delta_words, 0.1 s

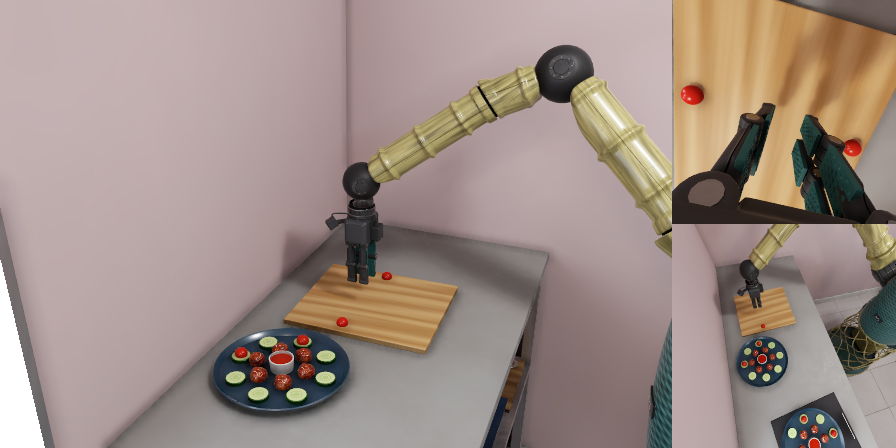R 53 774 1457, 0 100 0, 43 0 90, 32. Base. Camera 1659, 0 41 91, 100 1 0

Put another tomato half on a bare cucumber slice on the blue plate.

R right 33 down 3 away 47 tipaway 0
